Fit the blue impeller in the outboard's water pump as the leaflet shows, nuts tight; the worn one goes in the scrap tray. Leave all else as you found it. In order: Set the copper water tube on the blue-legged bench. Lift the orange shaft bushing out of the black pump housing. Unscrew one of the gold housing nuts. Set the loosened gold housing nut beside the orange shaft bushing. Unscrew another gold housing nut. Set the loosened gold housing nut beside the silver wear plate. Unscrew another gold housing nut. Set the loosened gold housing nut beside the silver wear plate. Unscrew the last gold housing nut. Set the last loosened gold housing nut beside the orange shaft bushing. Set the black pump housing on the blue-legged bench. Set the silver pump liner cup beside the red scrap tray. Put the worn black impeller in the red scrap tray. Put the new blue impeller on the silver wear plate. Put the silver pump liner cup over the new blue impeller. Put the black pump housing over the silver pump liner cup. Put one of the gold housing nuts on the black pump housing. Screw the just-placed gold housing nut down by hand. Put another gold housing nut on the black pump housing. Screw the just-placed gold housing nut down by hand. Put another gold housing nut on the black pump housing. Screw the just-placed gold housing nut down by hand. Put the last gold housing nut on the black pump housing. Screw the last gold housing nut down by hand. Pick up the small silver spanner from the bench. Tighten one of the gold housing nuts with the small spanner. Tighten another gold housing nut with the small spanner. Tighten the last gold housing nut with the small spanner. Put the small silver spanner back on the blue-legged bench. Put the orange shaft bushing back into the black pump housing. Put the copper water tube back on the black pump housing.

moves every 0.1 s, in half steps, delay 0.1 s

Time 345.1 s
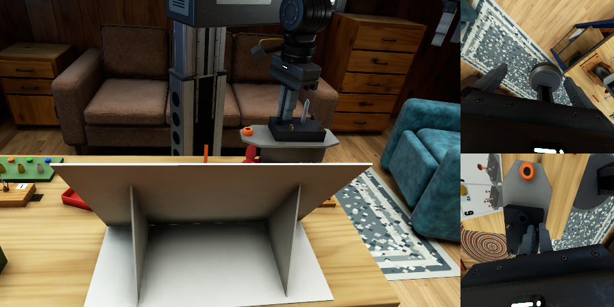C533 R536575406500600500473500596010e483482388 L640535451500600500421500439110e626455511

R500502500500574500500
hold
R500502500500508500500
R500502500500502500500
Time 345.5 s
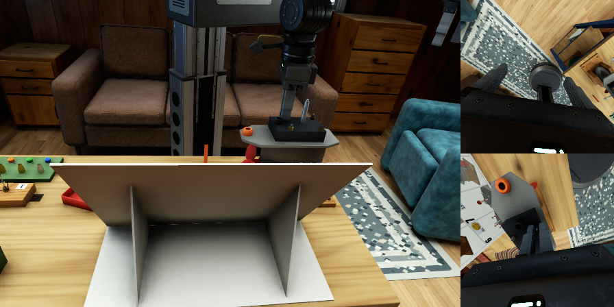C533 R536575406500600500505500600010e483484387 L640535451500600500421500439110e626455511

hold
R500502500500500500510
R500502500500500500508
hold
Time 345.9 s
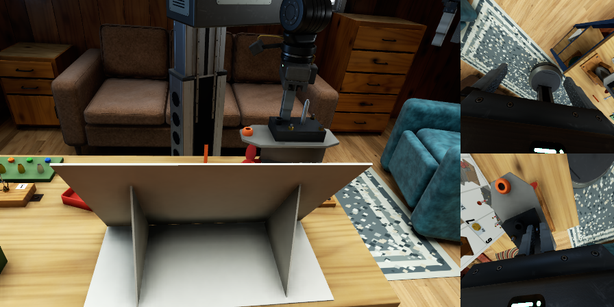C533 R536575406500600500506500600019e483484387 L640535451500600500421500439110e626455511

hold
R498484500500500500508e498466506
R496450500500502500500e493432513
R470438496500516500500e464430505
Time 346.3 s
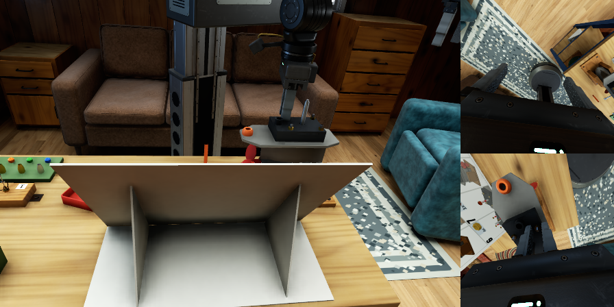C533 R536573406500600500506500600025e483483388 L640535451500600500421500439110e626455511

R423458490500540500500e417460484
R384498481500560500500e390496472
R370532476502568500500e377522469
R376562478502564500500e388542475
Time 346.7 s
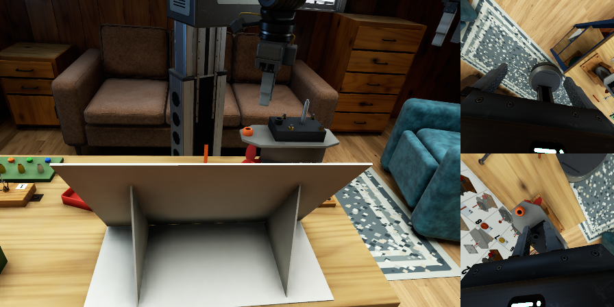C533 R517567403500600500540500592026e464476384 L640535451500600500421500439110e626455511

R388580481500558500500e396552480
R398592484500556500500
R403598485500554502500
R405602485500550502500
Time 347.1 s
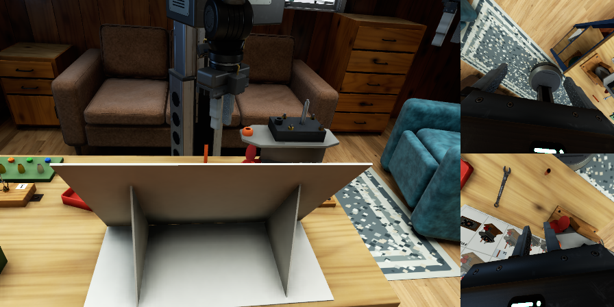C533 R498582400500600500569500572026e449486382 L640535451500600500421500439110e626455511

R402604483500550500500
R402602483500550500500
R407600485500550500500
R417590488500544500500
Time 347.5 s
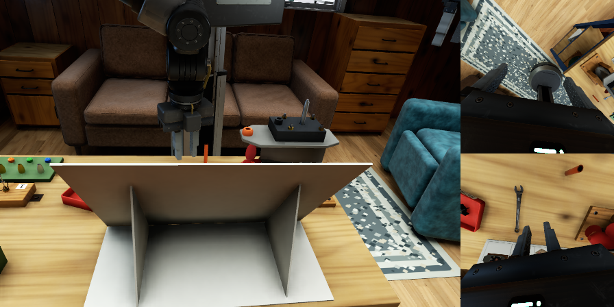C533 R477605396500600501592500540026e427504384 L640535451500600500421500439110e626455511

R437574491498534500500
R459550493498522500500
R482524497
hold
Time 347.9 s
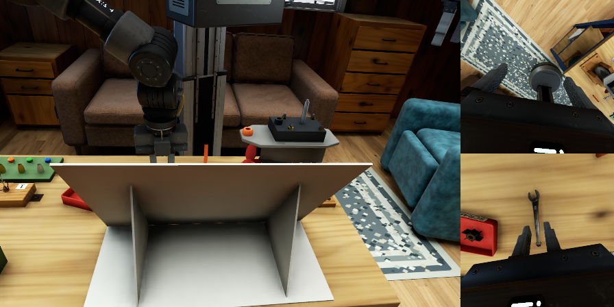C533 R467615395500600500597500524026e419510387 L640535451500600500421500439110e626455511

hold
hold
hold
R502526498
R502548494
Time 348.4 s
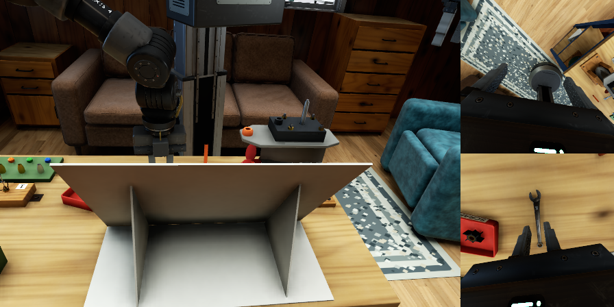C533 R467616395500600500597500524026e420511387 L640535451500600500421500439110e626455511

R502552496
R502538498
R500522500
hold
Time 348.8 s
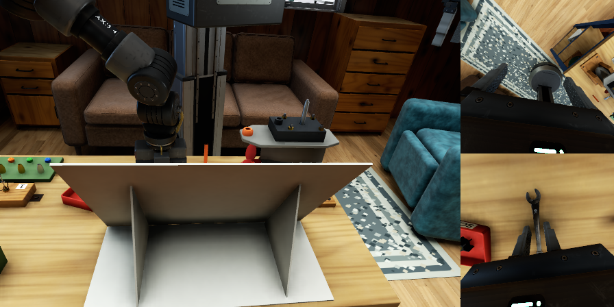C533 R468624394500600500597500524026e422515387 L640535451500600500421500439110e626455511

R498504500500500500475
hold
hold
R498504500500500500500
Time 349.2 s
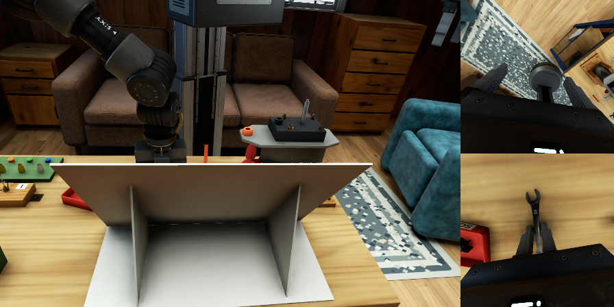C533 R468624394500600500597500524011e422515387 L640535451500600500421500439110e626455511

R500504500
hold
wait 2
R506472504500494500500
R515436507500484500500
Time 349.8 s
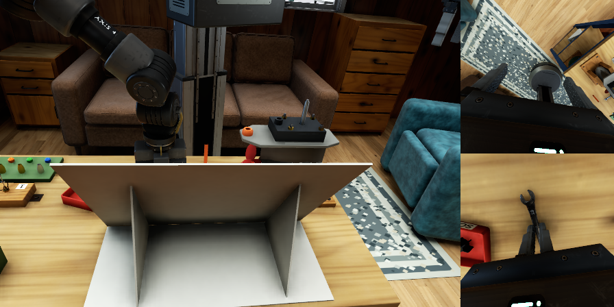C533 R468623395500600500597500525010e421514387 L640535451500600500421500439110e626455511

R537404513500460500500
R556392522500440500500
R568386527500426500500
R572384528500422502500e567422481 Le498496502
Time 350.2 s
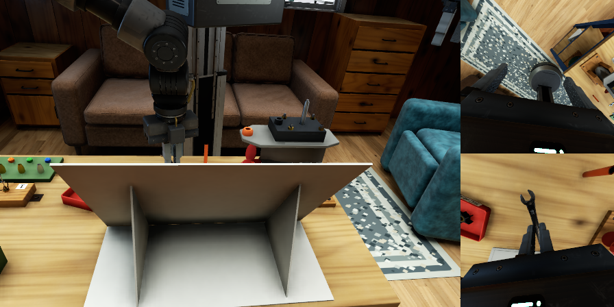C533 R477602398501600500582499557010e426504384 L640535451500600500421500439110e626455511

R572386528500420502500e573418484
R574388528500418502500e577416490
R581402534500410502500e592408497
R591418537500400500500e607406506
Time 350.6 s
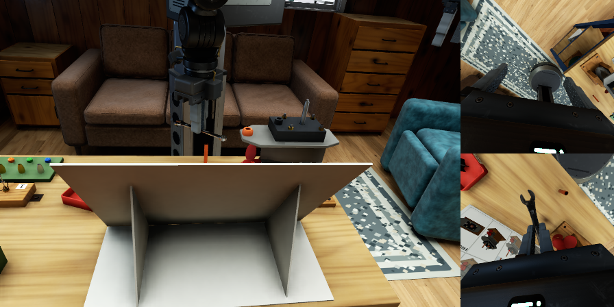C533 R492580404500600500538500593010e441488382 L640535451500600500421500439110e626455511

R602444542500390500500e619426511
R608468544500384500500e621454515
R612482545500378500500e624470520
R610486544500380500500e616474527
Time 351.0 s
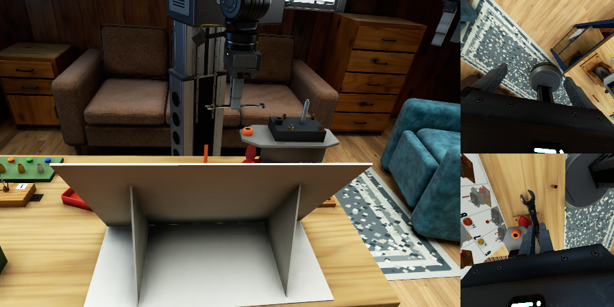C533 R513571412500600500461500592010e466478384 L640535451500600500421500439110e626455511

R610484544500378500500e613474535
R610484544500380500500e610476542
R608488544500380500500e602478546
R604494542500386498500e594484549
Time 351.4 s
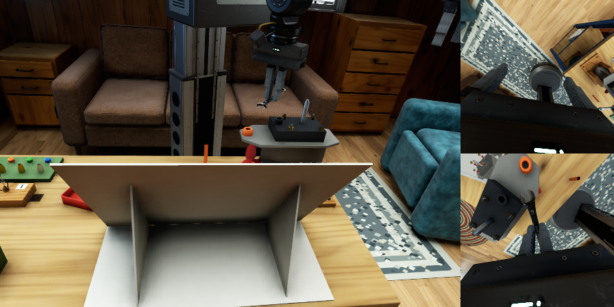C533 R535568421499600500406499533010e488474392 L640535451500600500421500439110e626455511

R585508534500406498500e575492542
R560518523500430498500e557500534
R531518514500460500500
hold
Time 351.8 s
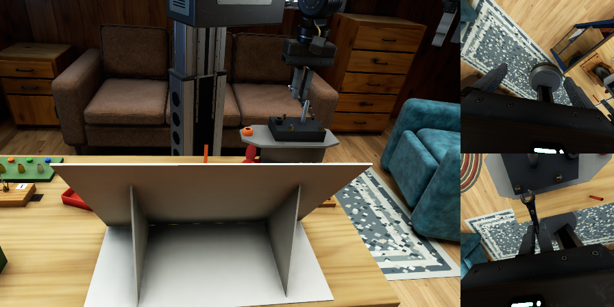C533 R548570426499600500402499482010e501475399 L640535451500600500421500439110e626455511

R500502500
hold
hold
R496512498500496500500
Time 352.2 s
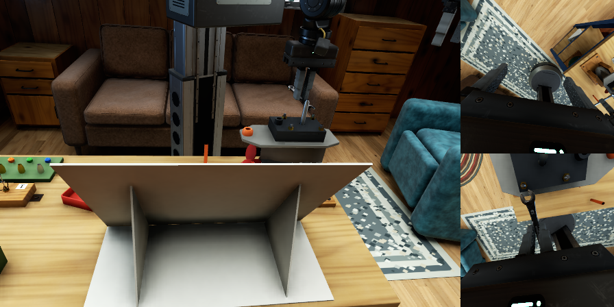C533 R548570426499600500402499481010e501475399 L640535451500600500421500439110e626455511

R494520496500494500500
R496524494500494498500
R501522492
R507514485
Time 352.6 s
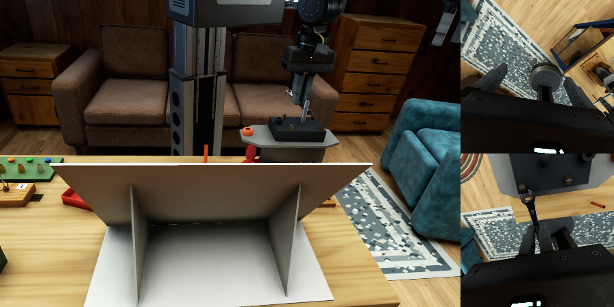C533 R548574425500600500402500478010e501477398 L640535451500600500421500439110e626455511

R513506481500504500500
R519502486500522500500
R524502498500542500500
R528502502500556500500
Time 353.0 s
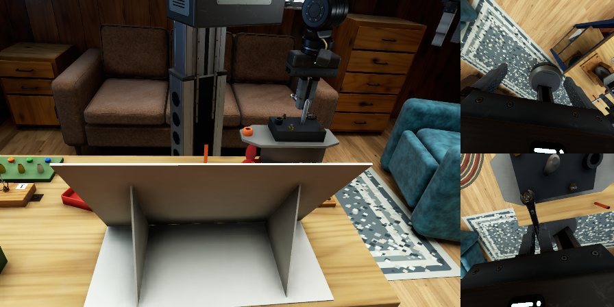C533 R551575423500600500400500491010e502479398 L640535451500600500421500439110e626455511

R530502500500560498500
R532502496500560498500
R532502494500560498500
R531502490500562498500e513502509
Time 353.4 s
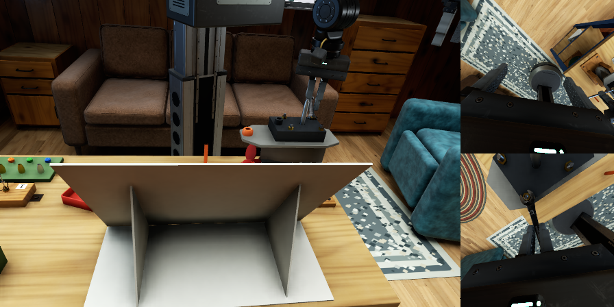C533 R557575422499600500405499532010e506482400 L640535451500600500421500439110e626455511

R529502486500562498500
R529502484500562498500
R527502480500562498500
R526502476500564498500e511494509
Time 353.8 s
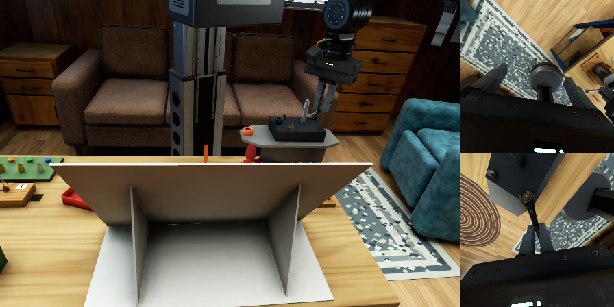C533 R562575420500600500426499567011e508484401 L640535451500600500421500439110e626455511

R524502474500564498500e511488511
R522502470498564498500
R520502468498564500500
R515502465498564500500e502500502
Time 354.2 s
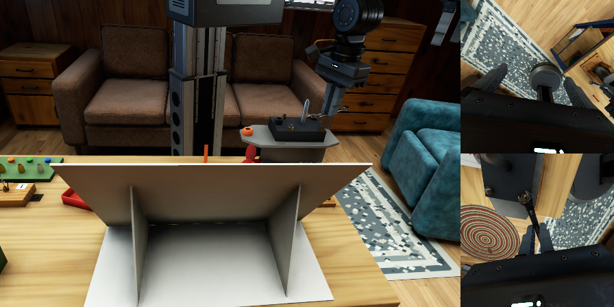C533 R565575416500600501454499589011e510484403 L640535452500600500421500439110e626455511

R513502461498564498500e502488504
R509502459496564498500
R507502457496564498500
R503502458496560498500
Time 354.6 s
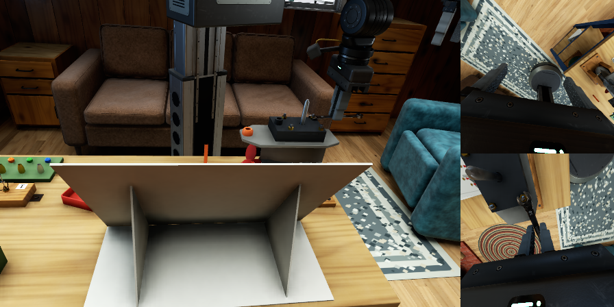C533 R567575411500600501494499600012e511484403 L640535452500600500421500439110e626455511

R499502458496556498500e494498494
R497502466496536498500e496488498
R498502474496518500500
hold
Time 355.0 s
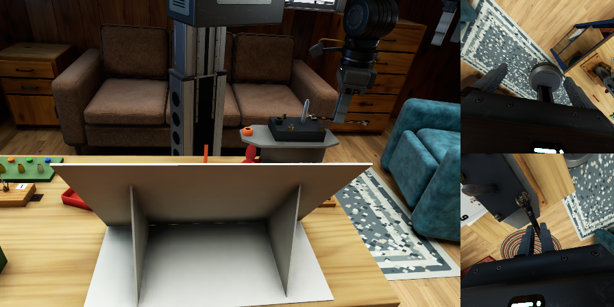C533 R568575407500600502523498597013e510485402 L640535452500600500421500439110e626455511

hold
R499502486496492498500
R499500492496482498500
R504502500496476498500
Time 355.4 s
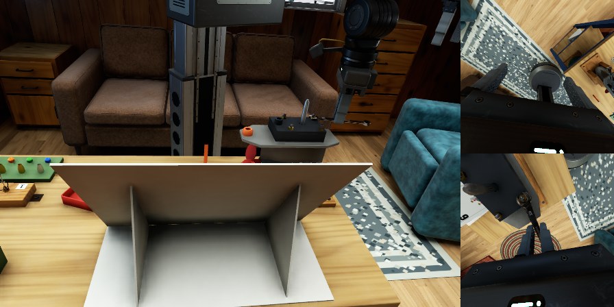C533 R568574407500600501517499599012e510485402 L640535452500600500421500439110e626455511

R508502505498478500500
R519498509498484500500
R525488508
R524460504500488498500
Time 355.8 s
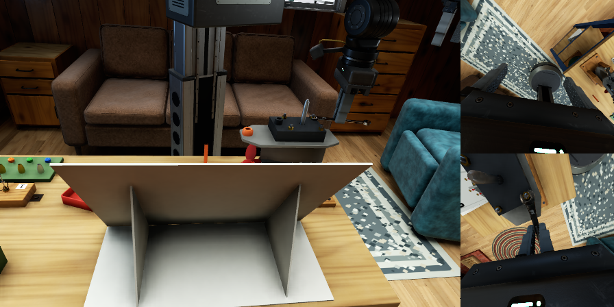C533 R570573408500600500506500600010e513484405 L640535451500600500421500439110e626455511

R504440498500474500500 L504504504
R485440485500440500500
R470454474500408500500e474436498 L494500498
R465470469500386500500e472440498
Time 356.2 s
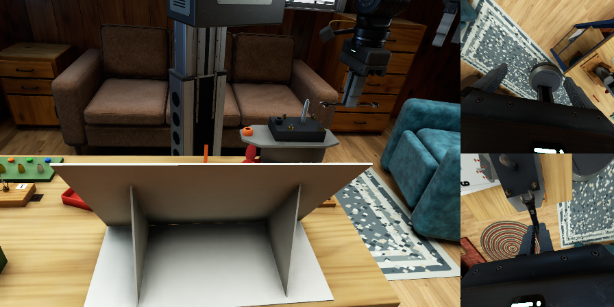C533 R569563406500600500469500595010e510474405 L641535451500600500421500439110e626455511

R469478468500384500500e472448498
R472482470500384500500e472454498
R472482470500384500500e474452502
R468482472500382500500e472460498
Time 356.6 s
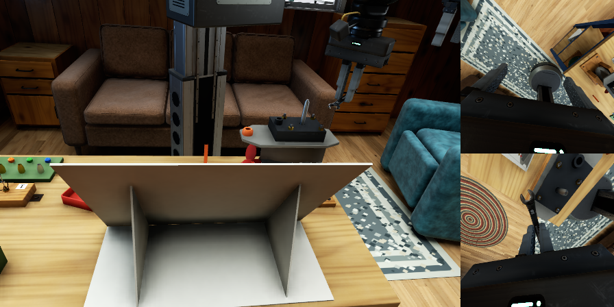C533 R563558400500600500410500544010e505465405 L640535451500600500421500439110e626455511

R468482470500382500500e469472492
R467482468500382500500e469482486
R469484468500384500500e469488484
R472490470500382500500e469492484
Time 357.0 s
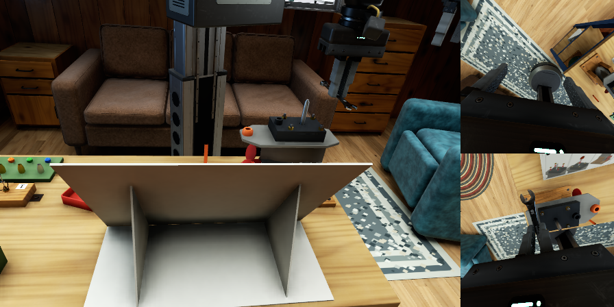C533 R557555395500600500403500475010e500462403 L640535451500600500421500439110e626455511

R472496472500382500500e471496484
R470504470498382500500e471500482
R468512470500382500500e470506480
R470520470500382500500e472512480
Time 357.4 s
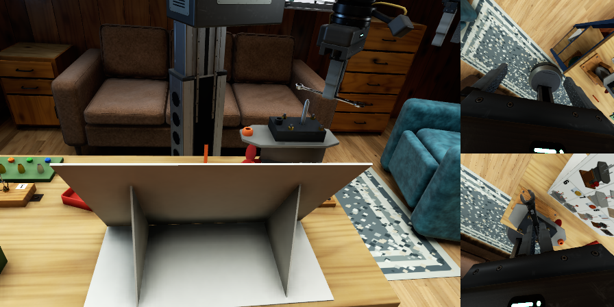C533 R551554389500600500451500413010e494462400 L640535451500600500421500439110e626455511

R470522470500382500500e472514480 L500502500
R470522470500382500500e472512480
R470522472500384500500e475512482
R470522470500384500500e475512484
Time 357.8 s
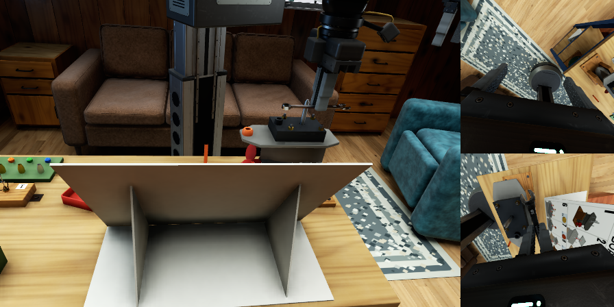C533 R545558383500600500529500404010e489465396 L640535451500600500421500439110e626455511

R470524470500382500500e475514484
R470526470500384500500e479508488
R472532472500390500500e485500493
R478542480500416500500
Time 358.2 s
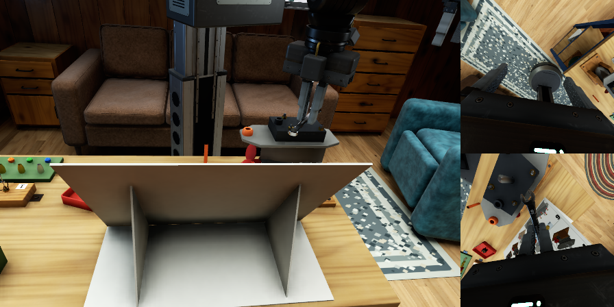C533 R539564376500600500593500462010e484469392 L640535451500600500421500439110e626455511

R487548489500446500500
R494536494500474500500
R498516498
R500504500
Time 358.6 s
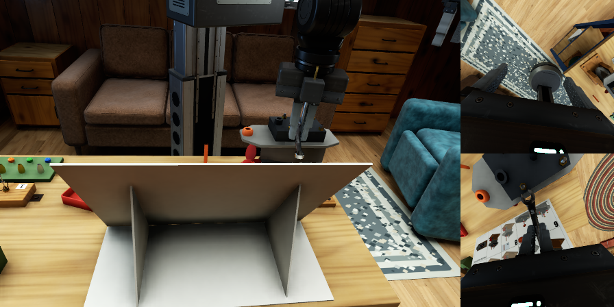C533 R537570375500600500599500487010e484471391 L640535451500600500421500439110e626455511

hold
hold
R500512500500498500500
R502522500
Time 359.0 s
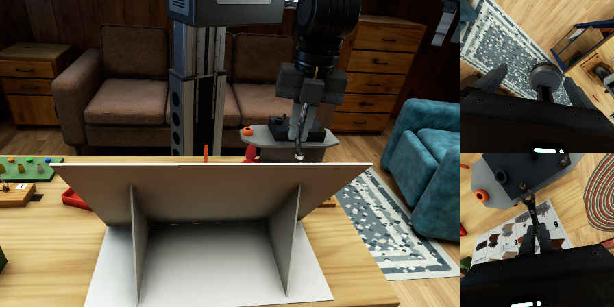C533 R537571375500600500599500487010e484472391 L640535451500600500421500439110e626455511

R500524504
R499518510
R497512518
R494506523500502500500
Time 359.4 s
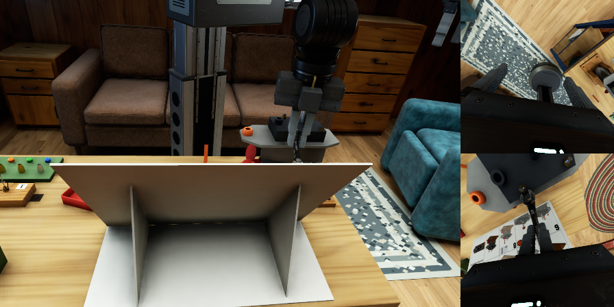C533 R537575376500600500599500488010e485474390 L640535451500600500421500439110e626455511

R487502519500520500500
R479500512500540500500
R473502510500554500500e463514483
R471502512502558500500e458518481
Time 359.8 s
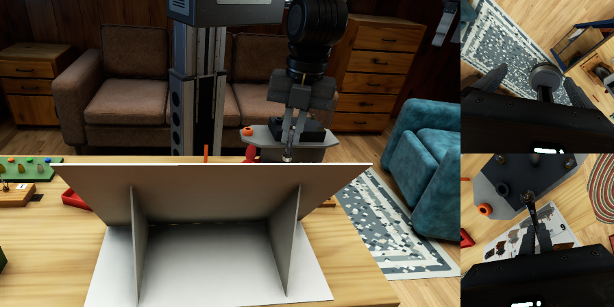C533 R533575379500600499594500466010e480475388 L640535451500600500421500439110e626455511

R471502516502560500500
R473502518502560502500
R474502522502560502500
R476502524502560502500
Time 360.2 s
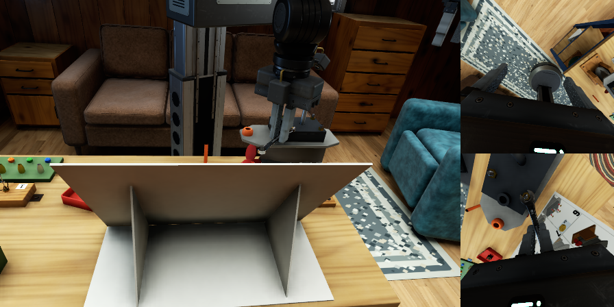C533 R528575382500600499573499432011e473478386 L640535451500600500421500439110e626455511

R478502528502562502500
R480502530502562500500
R484502531502562500500
R487500533502560502500
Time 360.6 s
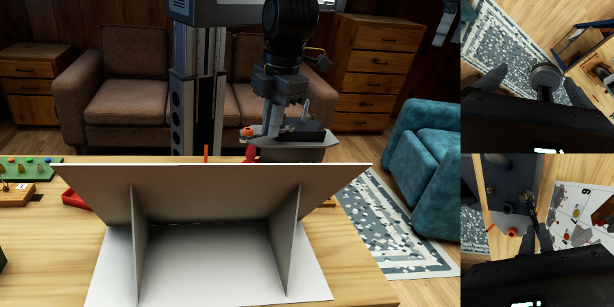C533 R525575385501600499545499411011e470479385 L640535451500600500421500439110e626455511

R489500535502562502500
R493500537502562500500e498492502
R495500539504560500500e502488504
R499502540504560500500
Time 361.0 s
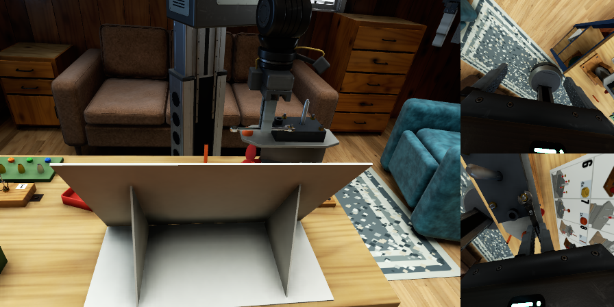C533 R523575391500600498501498400012e469479384 L640535451500600500421500439110e626455511

R501502540504558500500
R505502538504552500500
R504500530504534500500
hold
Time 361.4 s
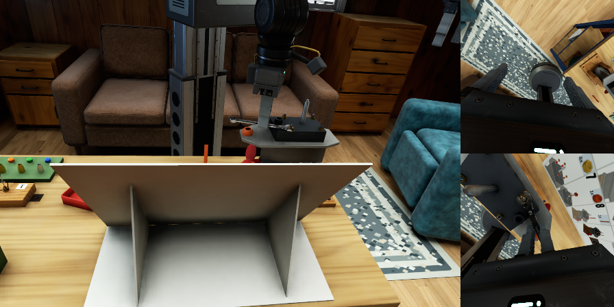C533 R523575395500600498469498405012e470481384 L640535450500600500421500439110e626455511

hold
hold
R503500510504492500500
R500500506504482500500
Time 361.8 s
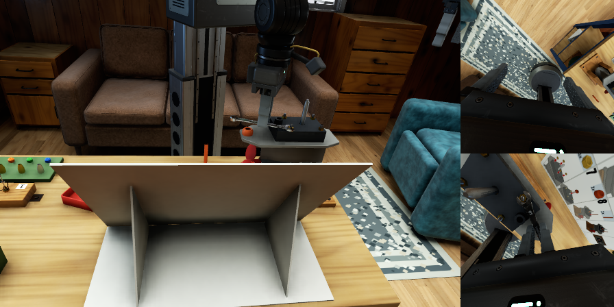C533 R523575396500600499470499405012e470481384 L640535450500600500421500439110e626455511

R494500500502478500500
R488500495502482500500
R480496496502488502500
R474488496500494502500
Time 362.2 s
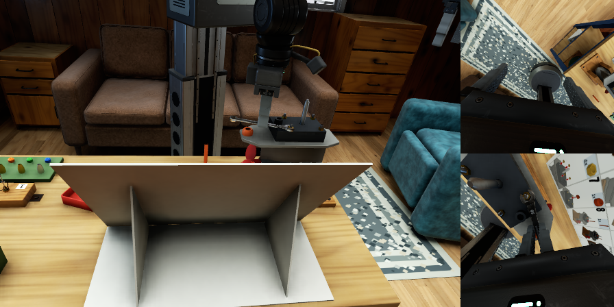C533 R522574395500600500482500402010e467480384 L641535451500600500421500439110e626455511

R482468497500496500500
R496452494500490500500
R512452479500460500500
R523464460500428500500e509460513
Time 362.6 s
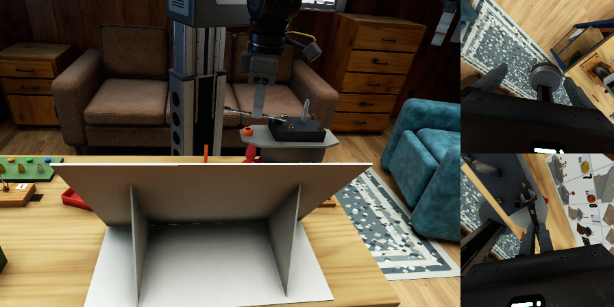C533 R519567394500600500488500401010e464477384 L640535451500600500421500439110e626455511

R528482448500406500500e519468513
R526496444500402500500e523478510
R526508444500402500500e527488508
R524516450498410500500
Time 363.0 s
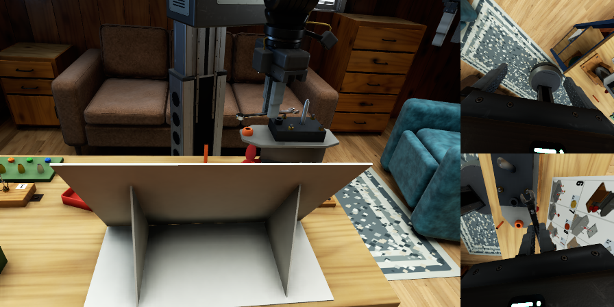C533 R525564382500600501555501417010e469471387 L640535451500600500421500439110e626455511

R517530467498436498500
R509538481500464498500
R502530494500486500500
hold
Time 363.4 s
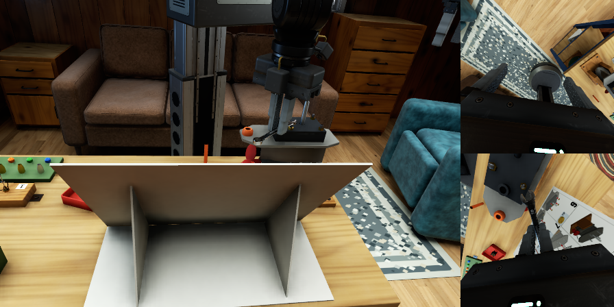C533 R527570378500600500578500437010e473474386 L640535451500600500421500439110e626455511

hold
hold
hold
hold
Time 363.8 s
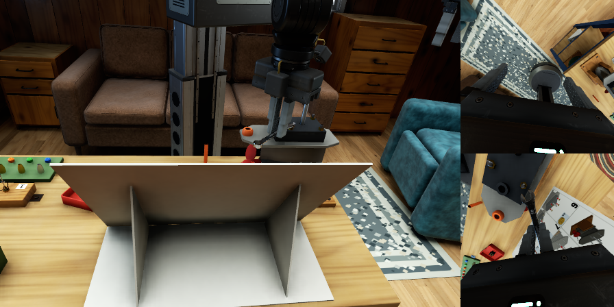C533 R527570378500600500578500438010e473474387 L640535451500600500421500439110e626455511

R502512498
R502522500500498500500
R502526504
R505520510
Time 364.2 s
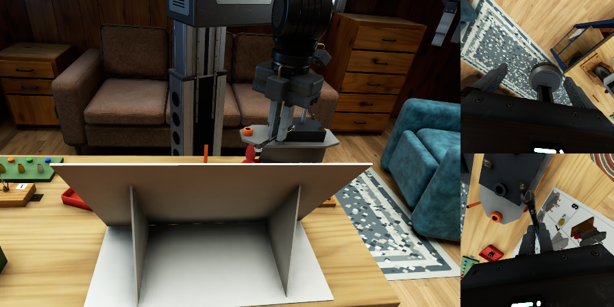C533 R528573378500600500579500438010e473476386 L640535451500600500421500439110e626455511

R507512517
R508504521500502498500
R502502520500510498500
R493502515500522500500
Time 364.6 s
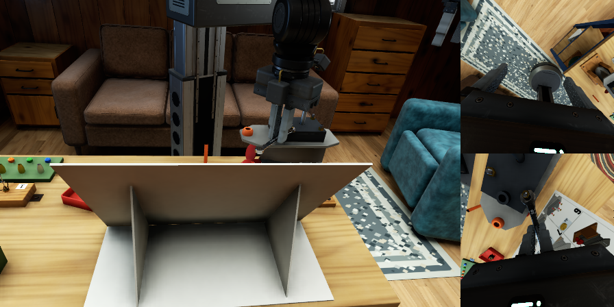C533 R529575381500600500577500436010e474477386 L640535451500600500421500439110e626455511

R489502513500530500500
R487502515502536500500
R483502519502540502500
R478502526504540502500
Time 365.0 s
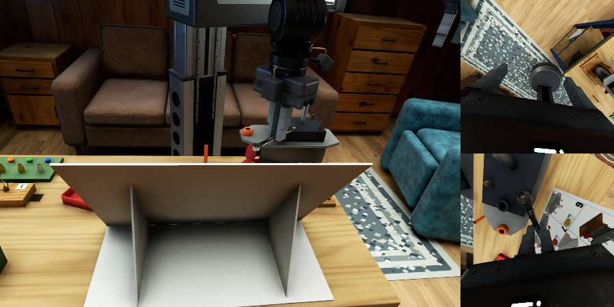C533 R528574382501600498562498421013e472478385 L641536450500600500421500439110e626455511

R478502528504536502500
R482502525504528504500
R486502521504518504500
hold
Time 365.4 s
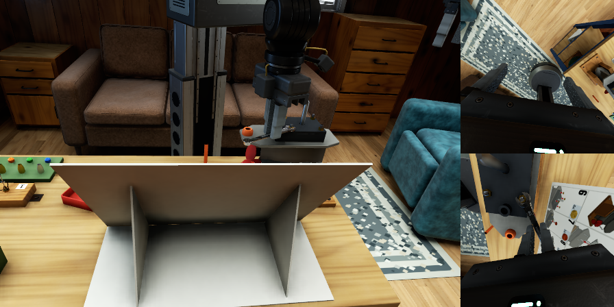C533 R526574384501600498547498412013e470479385 L641535450500600500421500439110e626455511

hold
hold
hold
R493502511504492504500
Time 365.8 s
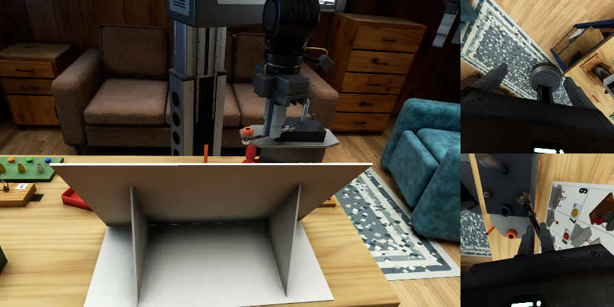C533 R526574384501600498546498411013e470479385 L641536450500600500421500439110e626455511

R496502504504480504500
R496502498502476502500
R495502490502478502500
R489498483
